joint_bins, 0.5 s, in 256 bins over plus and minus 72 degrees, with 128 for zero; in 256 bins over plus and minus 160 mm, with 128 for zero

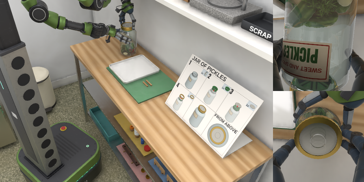R joints -17 40 51 -37 -108 -68, 653 -109 205, 0 0 -100, 18 98 0, 90, tips 0 -54 145, 12 54 147, -12 52 147. L joints -33 16 52 -91 -31 -3, 649 -105 122, 67 -62 -41, 68 74 0, 113, tips 0 64 146, 12 -66 147, -12 -67 147. Torso joints 767. Base. Camera -541 -1151 934, 60 49 -63, 63 -78 -1

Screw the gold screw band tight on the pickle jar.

128 128 128 128 128 128 211 128 126 128 128 131 128 128 131 128 128 128 128 128 128 128 251 128 153 126 128 106 126 128 104 126 128 128 128 128
